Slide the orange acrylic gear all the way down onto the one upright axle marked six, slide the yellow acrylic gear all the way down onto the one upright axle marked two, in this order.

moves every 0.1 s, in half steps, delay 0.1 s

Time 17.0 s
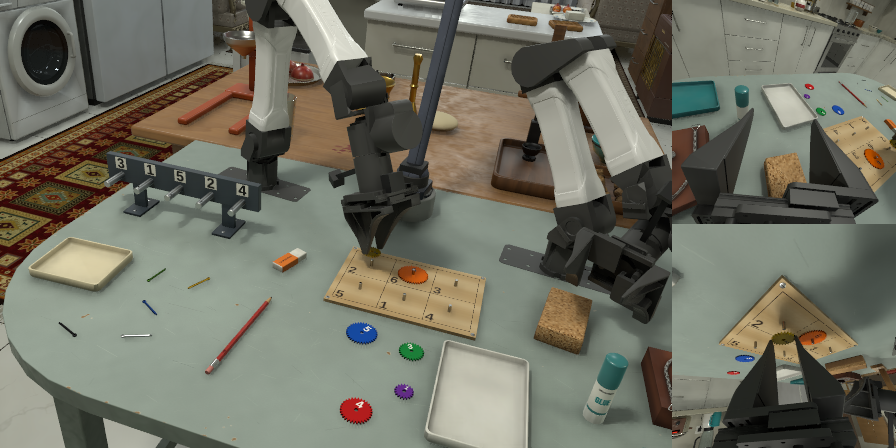C530 R525626450530588463580498560028 L591605404431530434431497572075

hold
hold
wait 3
R500512500503502501500
R503514496503504501500
R504516498504504500500
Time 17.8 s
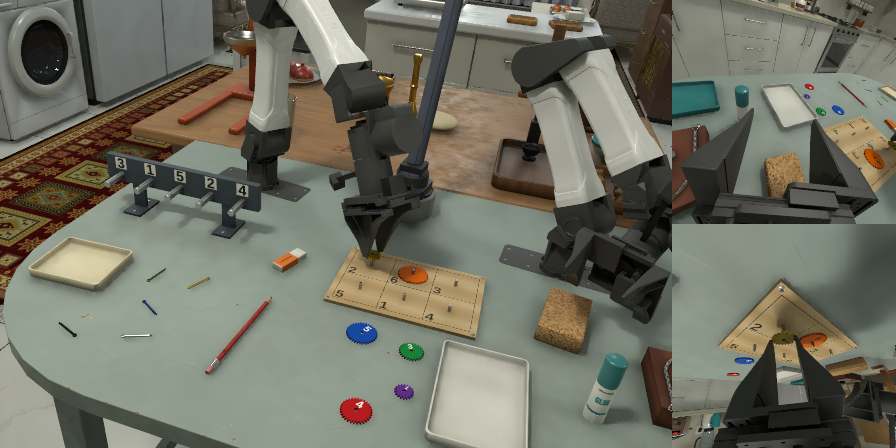C530 R525627450530588464580497560028 L591604404431530434431497572075

R502518499504504503500
R503516501504502503500
R501518497504502503500
R503518496
R504518495501500502500
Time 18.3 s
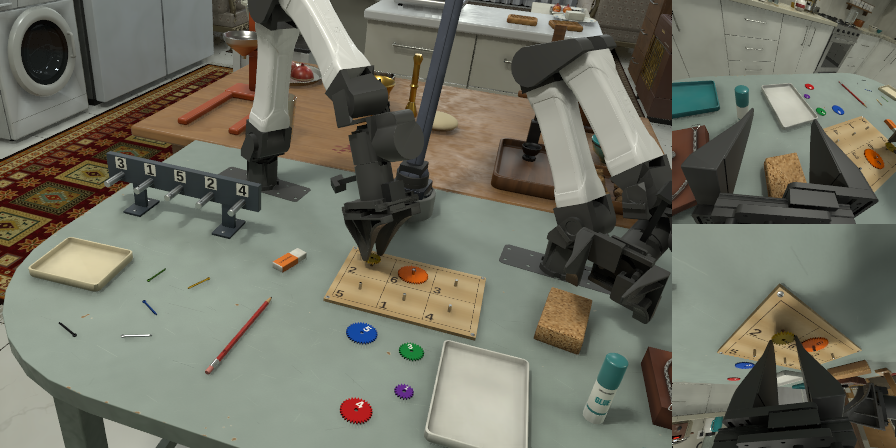C530 R525629450529589465581497559028 L591604403431530434431497572075

R507514492499500498500
R509510488496500497500
R506508494494500494500
R499504498
R500502500492500493500
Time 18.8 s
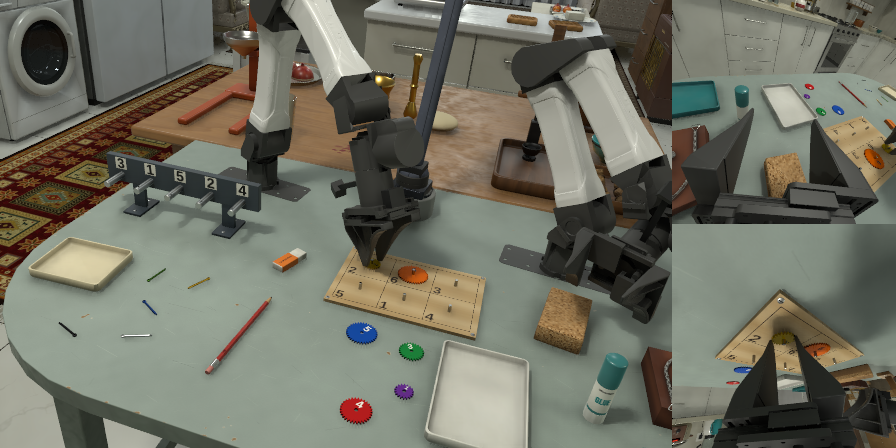C530 R525631450529589465581497559028 L591604404431530434431497572075

R500500500
R499508503498500496500
R496514502502500499500
R498506501
R498496501499500498500
R500494500
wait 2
R500494500499500498520
hold
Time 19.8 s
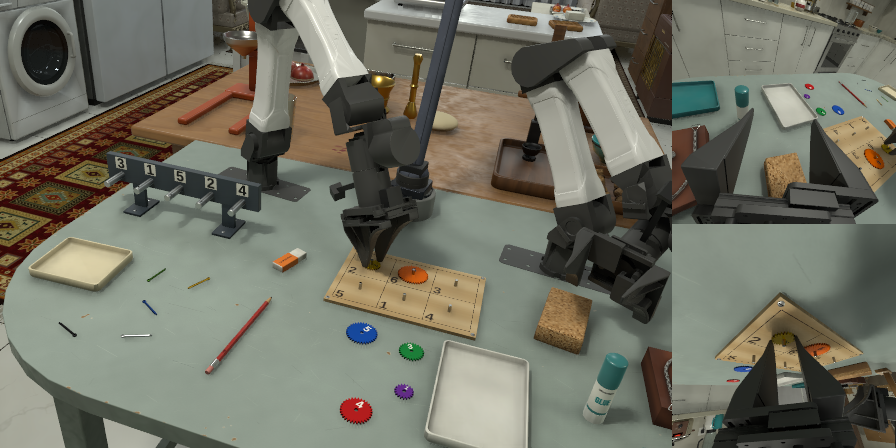C530 R525631450531588463581497559039 L591604404431530434431497572075

hold
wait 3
R500478500
R503458501497500499500
R501432502
R497414506
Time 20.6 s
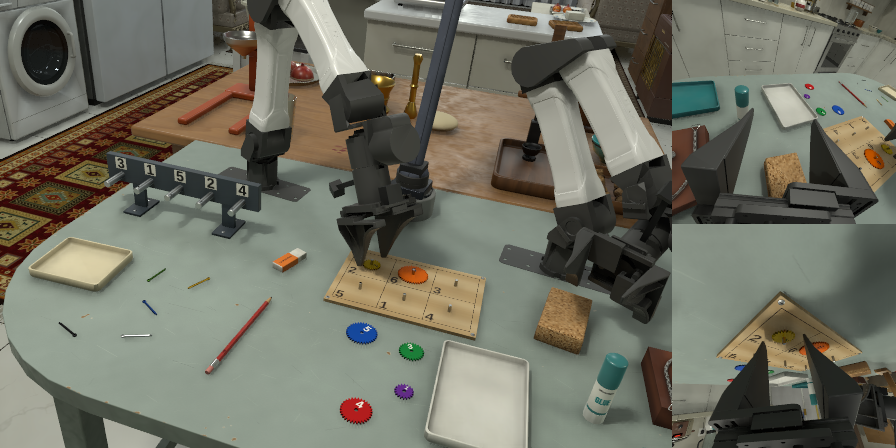C530 R525628451530588463581497559048 L591604403431530434431497572075

R482412530497500499500
R465424558500500500500
R459446566
R458468560
R463488550502502504500
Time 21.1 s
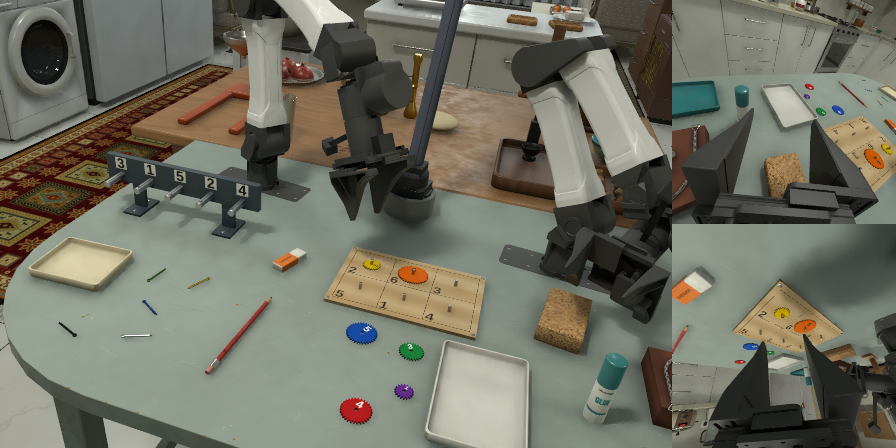C530 R519611460531587462580497559048 L591604403431530434431497572075

R473498538
R485500522
hold
hold
hold
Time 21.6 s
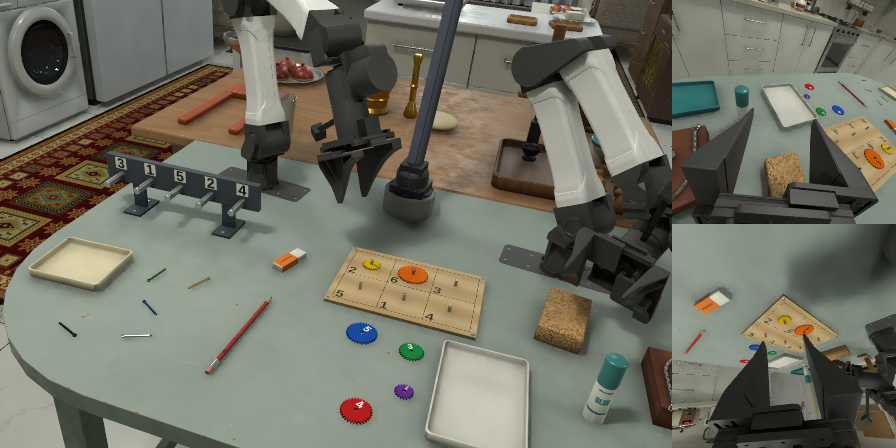C530 R515610465531588463580497559048 L591604404431530434431497572075

hold
hold
hold
hold
hold
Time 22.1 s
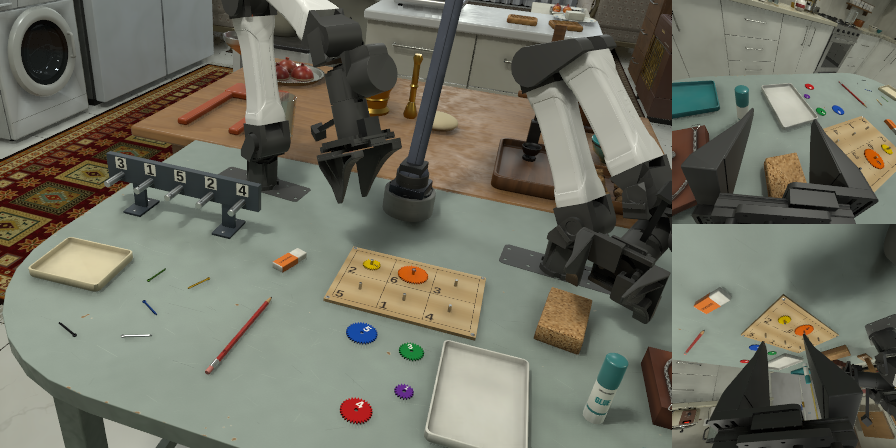C530 R515610465531588463580497559048 L591604404431530434431497572075

hold
hold
hold
hold
hold
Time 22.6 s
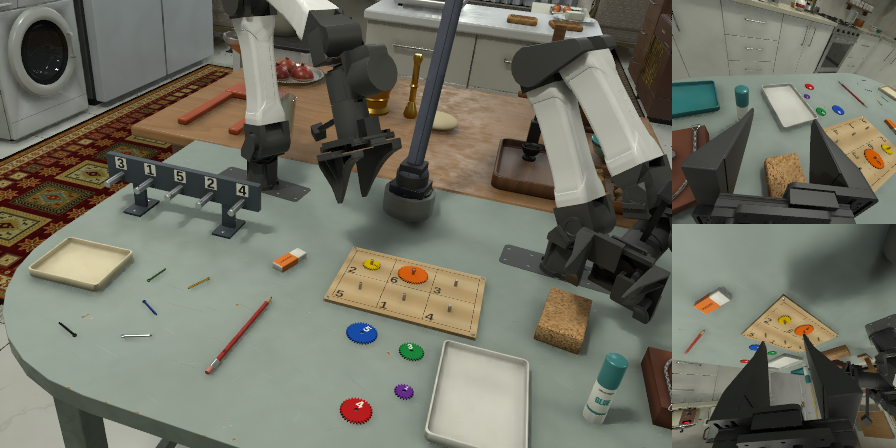C530 R515610465531588463580497559048 L591604404431530434431497572075

done
